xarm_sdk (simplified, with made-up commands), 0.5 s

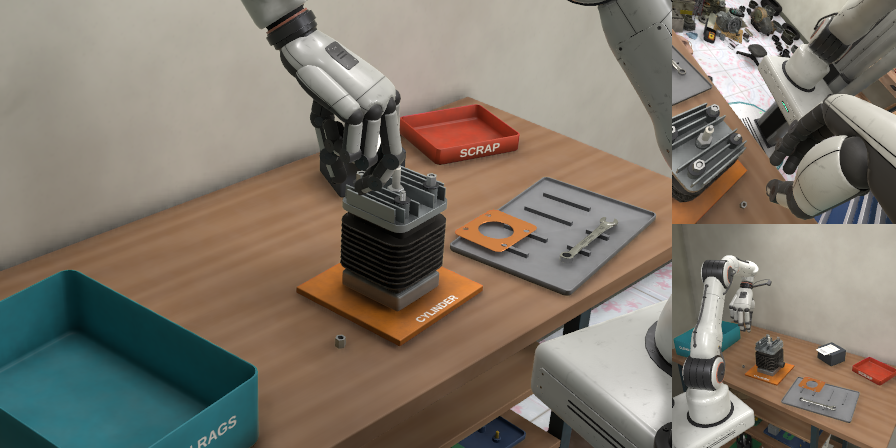R 452 288 248, 0 1 -100, -81 -59 -1, 17, tips 21 47 177, 33 86 178, 8 86 177, -14 57 94, -30 55 84. Base. Camera -661 964 904, 75 -44 -49, -49 -87 2
arm.set_servo_cartesian([451.8, 287.9, 247.8, -179.6, 0.6, -54.1])
arm.set_gripper_position(108)
arm.move_thumb(21.3, 47.2, 176.5)
arm.move_index(33.4, 85.7, 178.1)
arm.move_middle(8.4, 86.0, 177.5)
arm.move_ring(-14.0, 57.1, 93.9)
arm.move_little(-30.2, 55.4, 84.4)
base.move(0.0, 0.0, 0.0)

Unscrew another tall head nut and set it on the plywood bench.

arm.set_servo_cartesian([504.7, 223.8, 247.4, -179.8, 0.6, -75.4])
arm.move_thumb(21.1, 46.6, 176.2)
arm.move_index(34.1, 85.9, 178.4)
arm.move_ring(-14.3, 57.0, 93.1)
arm.move_little(-30.4, 55.3, 84.9)
base.move(-0.1, 0.0, 0.0)
